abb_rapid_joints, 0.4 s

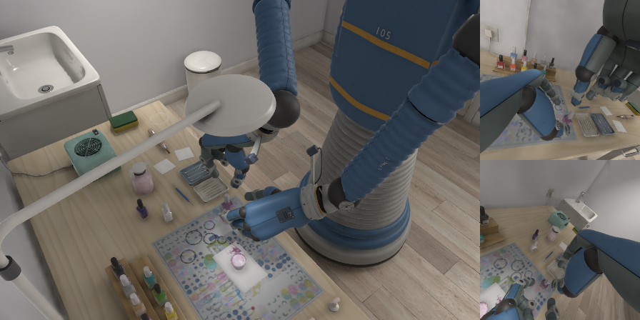R joints 98 -14 56 51 92 92 -48, 772 32 157, 0 0 -100, 34 -94 0, 22, tips 27 41 198, 29 109 200, 10 70 120, -18 65 107. L joints 106 15 14 91 -56 38 65, 769 89 81, 5 -77 -63, -100 -7 0, 40, tips 26 -29 198, 26 -121 199, 11 -70 119, -19 -65 106. Torso joints 291. Camera 1138 621 932, -40 -57 -72, -81 59 -1
T_ROB_R: MoveAbsJ [98.4,-13.9,55.6,50.8,91.7,92.0,-48.2], vmax, fine, tool0;
T_ROB_R: g_MoveTo 22.3;
T_ROB_R: Set_thumb [26.6,41.0,197.6];
T_ROB_R: Set_index [29.4,108.6,199.8];
T_ROB_R: Set_middle [9.7,70.0,120.1];
T_ROB_R: Set_ring [-18.3,64.8,106.7];
T_ROB_L: MoveAbsJ [105.6,14.8,13.6,91.4,-55.9,37.7,65.3], vmax, fine, tool0;
T_ROB_L: g_MoveTo 40.3;
T_ROB_L: Set_thumb [26.4,-29.1,198.3];
T_ROB_L: Set_index [26.3,-120.7,199.3];
T_ROB_L: Set_middle [10.9,-69.9,119.4];
T_ROB_L: Set_ring [-18.5,-64.7,106.3];
Set_torso [290.5];

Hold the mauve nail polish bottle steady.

T_ROB_R: MoveAbsJ [98.4,-13.9,55.8,50.9,91.6,92.0,-48.2], vmax, fine, tool0;
T_ROB_R: g_MoveTo 22.6;
T_ROB_R: Set_thumb [26.7,41.3,197.6];
T_ROB_R: Set_index [29.2,108.8,199.8];
T_ROB_R: Set_middle [10.4,69.8,120.0];
T_ROB_R: Set_ring [-18.3,64.8,106.8];
T_ROB_L: MoveAbsJ [105.8,14.8,13.7,91.5,-55.7,37.6,65.2], vmax, fine, tool0;
T_ROB_L: g_MoveTo 40.4;
T_ROB_L: Set_thumb [25.8,-28.4,197.6];
T_ROB_L: Set_index [26.0,-120.9,199.3];
T_ROB_L: Set_middle [11.0,-70.0,118.7];
T_ROB_L: Set_ring [-18.5,-65.0,106.1];
Set_torso [282.2];
